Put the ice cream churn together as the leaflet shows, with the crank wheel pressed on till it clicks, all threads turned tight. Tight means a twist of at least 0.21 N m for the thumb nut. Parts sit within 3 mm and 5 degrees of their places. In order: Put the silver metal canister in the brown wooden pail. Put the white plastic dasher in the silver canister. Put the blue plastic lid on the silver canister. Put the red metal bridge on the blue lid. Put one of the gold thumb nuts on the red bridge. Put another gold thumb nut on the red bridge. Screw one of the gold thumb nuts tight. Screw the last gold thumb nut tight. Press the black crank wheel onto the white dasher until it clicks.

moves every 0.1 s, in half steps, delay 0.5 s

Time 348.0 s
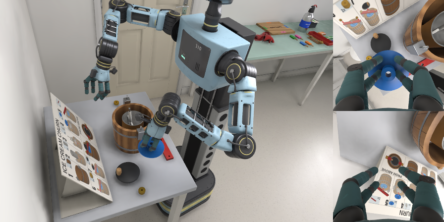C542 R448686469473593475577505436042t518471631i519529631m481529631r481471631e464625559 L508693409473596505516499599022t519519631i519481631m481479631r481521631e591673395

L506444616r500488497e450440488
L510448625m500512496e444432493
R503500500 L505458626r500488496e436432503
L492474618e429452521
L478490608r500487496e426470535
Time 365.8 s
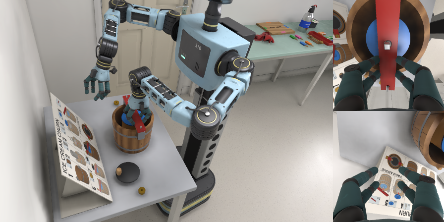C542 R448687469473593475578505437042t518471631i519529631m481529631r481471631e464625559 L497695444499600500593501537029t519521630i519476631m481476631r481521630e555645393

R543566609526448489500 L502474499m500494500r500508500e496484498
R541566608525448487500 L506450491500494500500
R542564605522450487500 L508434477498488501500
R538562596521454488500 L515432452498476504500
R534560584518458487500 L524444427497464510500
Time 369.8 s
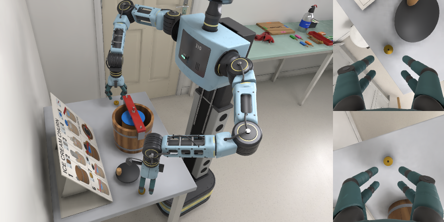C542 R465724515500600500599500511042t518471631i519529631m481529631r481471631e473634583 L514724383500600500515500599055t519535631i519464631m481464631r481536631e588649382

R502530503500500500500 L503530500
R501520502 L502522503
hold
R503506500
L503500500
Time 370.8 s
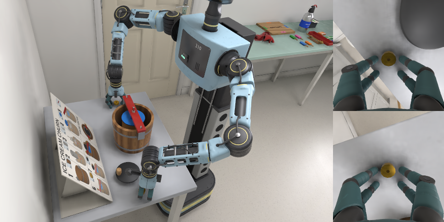C542 R465740515500600500599500510042t518471631i519529631m481529631r481471631e470640577 L513740383500600500516500599042t519529631i519471631m481471631r481529631e584656385

Rt500506498i500489497m500489497r500512497 Lt500493498i500511498m500511498r500489498
Rt500510497i500483495m500483495r500518495 Lt500489497i500516495m500517495r500484495
Rt500511497i500483495r500517495 Lt500488497i500516495r500484495
Ri500486496
Rt500510497i500485495 Lt500490497i500515495m500506498r500494498
Lr500497500
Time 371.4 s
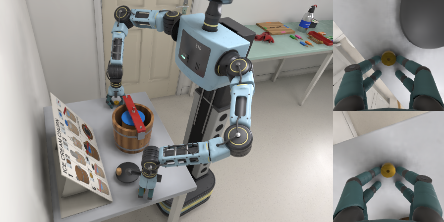C542 R465740515500600500599500510030t518477631i519523631m481523631r481476631e470640577 L513740383500600500516500599030t519523631i519477631m481477631r481523630e585656385

Rr500501500
Rt500510498
hold
hold
R501492502 L501492502
R501480502 L501482502
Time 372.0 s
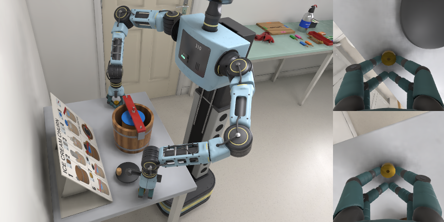C542 R465740515500600500599500510024t518479630i519519630m481507626r481493626e470640577 L513740383500600500516500599024t519520630i519480630m481493626r481507626e585656385

R504456495500494500500 L500460503500498500500e501480492
R511428485500484500500 L500432507
R520402469500470500500 L499406516500494500500
R531386454500458500500 L500388524500492500500
R539378444500446500500 L499378533500490500500
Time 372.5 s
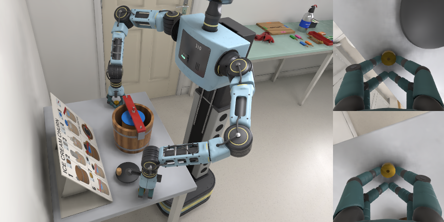C542 R465739515500600500599500510024t518479631i519519630m481507626r481493626e470640577 L513739383500600500516500599024t519520630i519480630m481493626r481507627e585656385

R542374438500440500500e481454467 L498374538502488499500
R543374436500438500500 L494378548502486499500
R541374437500438500500 L493386556502482499500
R543374436502438499500 L492400572500478500500
R543374436502438499500 L491412585500474500500e466480500
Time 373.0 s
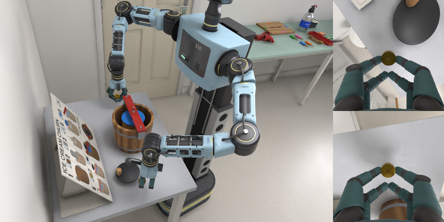C542 R468722510500600500596500527024t518479631i519519630m481507626r481493626e471635579 L513723386500600499512501599024t519520630i519480630m481493626r481507627e587650383

R543384433502436499500 L489422598500470500500
R545400432500434500500 L487432610502464499500
R545434429499432498500e490466419 L486444615502464499500
R543474433499436498500e491482421 L487454614502464499500
R537508445499448498500e493496431 L488462601502468499500
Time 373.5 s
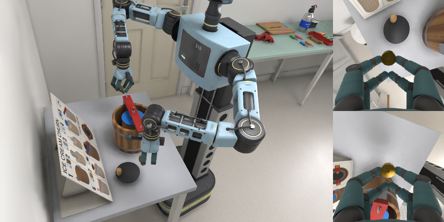C542 R476696496499600500575500566024t518479631i519519630m481507626r481493626e467625572 L511699397499600500500500600024t519520630i519480630m481493626r481507627e587644381

R526526464499466498500 L490472587500472500500
R516528481500480500500 L492484569500478500500
R508520494 L497494551500484500500
R504512499 L499502533
L501506519
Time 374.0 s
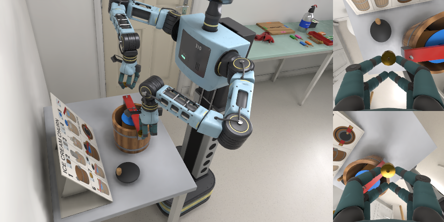C542 R485681482500600501537500593024t518479631i519519630m481507626r481493626e464617556 L508687419500600500475500597024t519520630i519480630m481493626r481507627e576642382

L501506509503498500500
hold
hold
R501498502
hold
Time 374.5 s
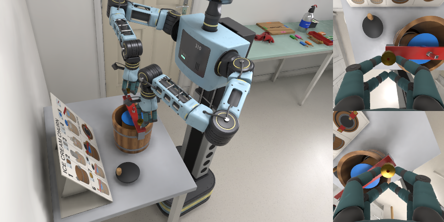C542 R488685478500600501526499597024t518479631i519519630m481507626r481493626e464618549 L507685431500600499463501593024t519520630i519480630m481493626r481507627e567643386

hold
R501498504498486501500 L501500502498496501500
R500500507497472500500 L502504503498494501500
R500502510499454498500 L502510506498488501500
R499504513499444498500 L503514508500486500500
R501508512500452500500 L502516506499488498500
R500514507500468500500 L502518503499492498500
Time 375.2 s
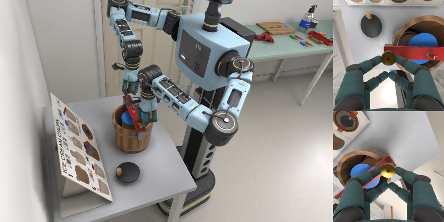C542 R488686478500600501526499597024t518479631i519519630m481507626r481493626e464619550 L507686432500600501462499593024t519520630i519480630m481493626r481507627e567643386

R502516503 L502516503
R501518502 L501516502
R503516500 L501512502
R501516502
R502512503
